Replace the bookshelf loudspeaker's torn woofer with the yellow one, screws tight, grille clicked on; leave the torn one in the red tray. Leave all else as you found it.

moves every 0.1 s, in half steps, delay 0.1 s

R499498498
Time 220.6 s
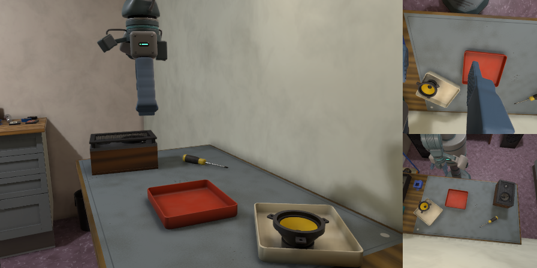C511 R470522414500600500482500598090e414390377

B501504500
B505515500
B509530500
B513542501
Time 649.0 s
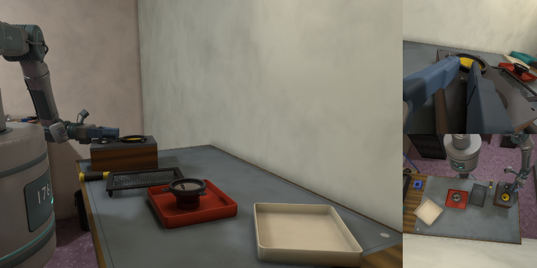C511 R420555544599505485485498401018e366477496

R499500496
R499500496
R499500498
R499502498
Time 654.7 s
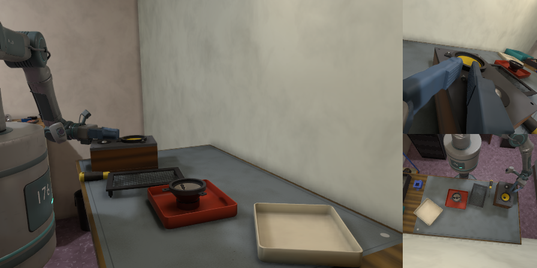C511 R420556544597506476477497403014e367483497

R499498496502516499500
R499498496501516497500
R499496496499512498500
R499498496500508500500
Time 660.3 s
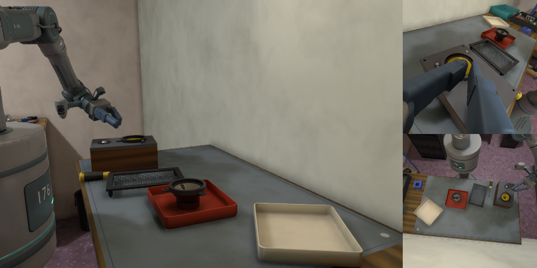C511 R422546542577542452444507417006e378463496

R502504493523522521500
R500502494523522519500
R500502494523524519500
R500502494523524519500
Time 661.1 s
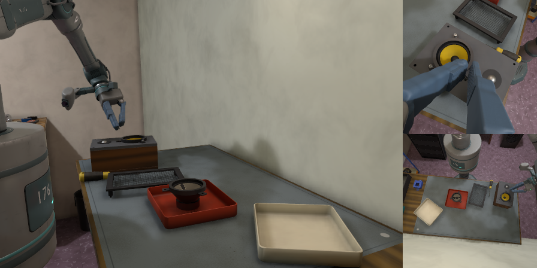C511 R423549541540578452416511447006e391447491

R500500496521530515500
R500500494519530514500
R499500496519530514500
R499500496519530514500
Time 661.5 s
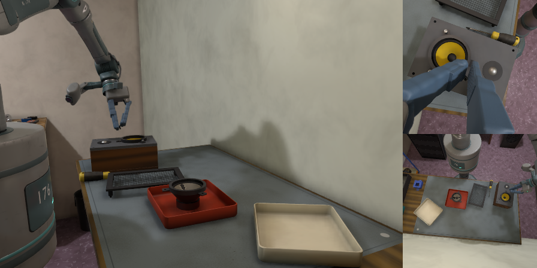C511 R423550540521589458405508469006e398441488

R500500496516530513500
R499500498515530511500
R499500498515532511500
R499498496515530511500
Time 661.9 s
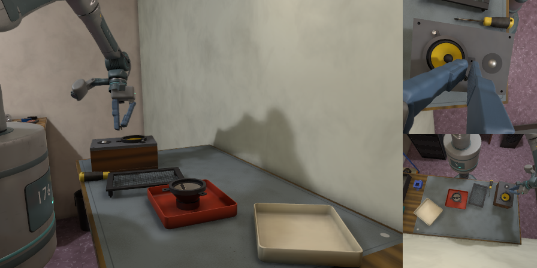C511 R423551540503594467400501492006e404436484

R500496496509518507500
hold
R497498499500502500500
hold
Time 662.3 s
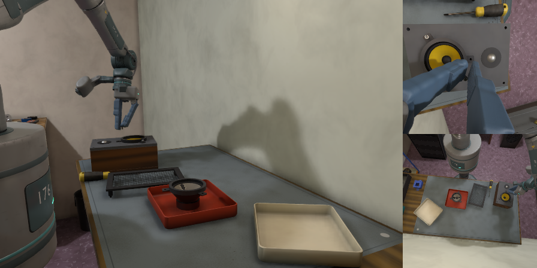C511 R424551539494596474400495506006e407433482

hold
R500498496506514504500
R501500497512528508500
R503498497513534510500
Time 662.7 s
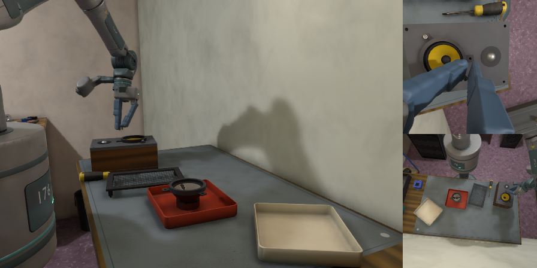C511 R423551540493596474400495508006e408432481

R501498497510534509500
R501498497510534509500
R501498497512534508500
R501498497510536509500
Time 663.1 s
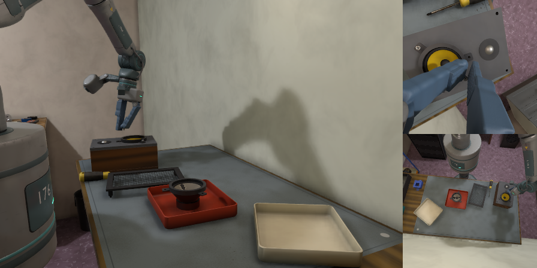C511 R424552540480597487408485535006e413429478

R501498497509536507500
R504498499509536507500
R503498497507536508500
R505498496507536506500
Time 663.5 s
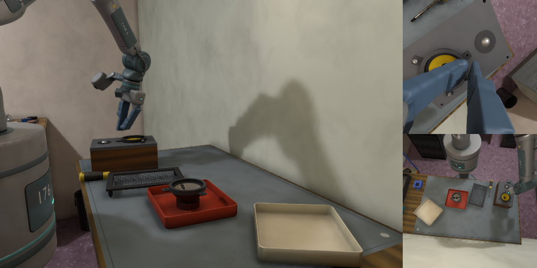C511 R425552540473596499419478555006e416425474

R504498499506536504500
R504498499506536504500
R503498497505536507500
R505498496505536507500
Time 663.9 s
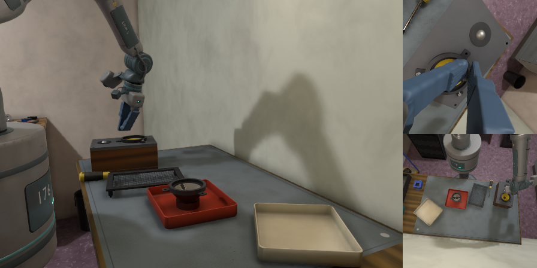C511 R426552539470595513441471576006e418422471

R505498496504536505500
R505498496503534503500
R505498496503532503500
R504498499503528501500
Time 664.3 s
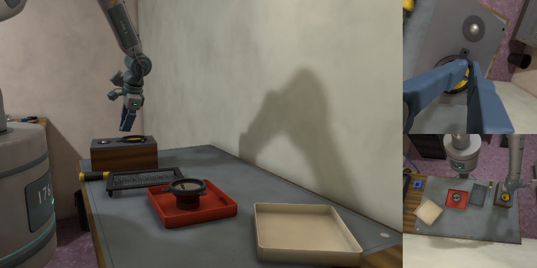C511 R427552539471593524465466588006e419420468

R503498497501520502500
R501498497500510500500
R499498498502504499500
hold
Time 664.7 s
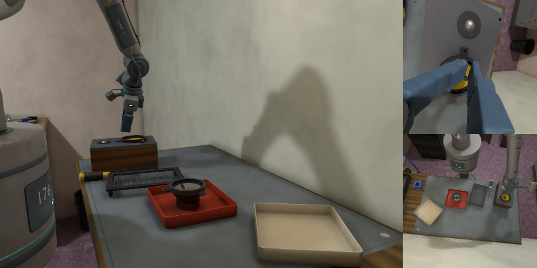C511 R428553539474592529480465592006e419419467

hold
hold
R490500496
R480502493
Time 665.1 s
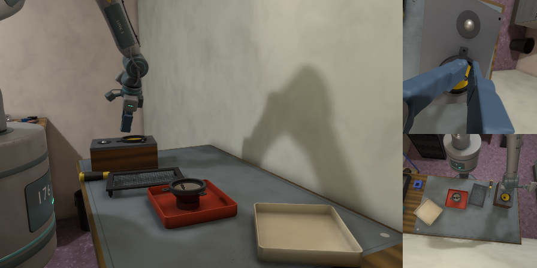C511 R428553539474592530480465591006e419418467

R473502491
R468504489
R468506489
R470506490
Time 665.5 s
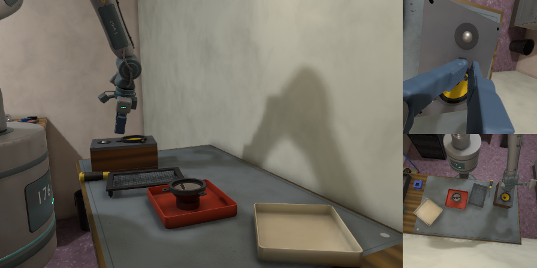C511 R422554538474592530480465591006e417418467

R478508494
R485510495
R491512495
R497510497
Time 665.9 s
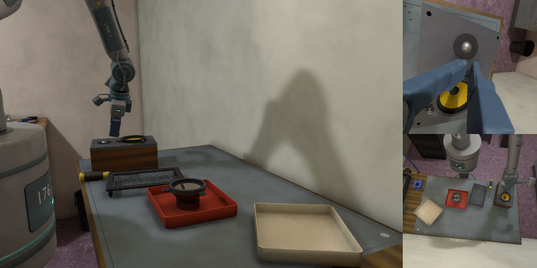C511 R418557537474592530480465591006e415418469

R499506498
R499504498
hold
hold
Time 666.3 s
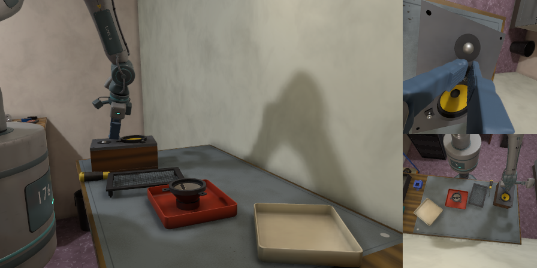C511 R418559537474592530480465591006e415419470

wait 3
R497498497
hold
R497500499
hold
hold
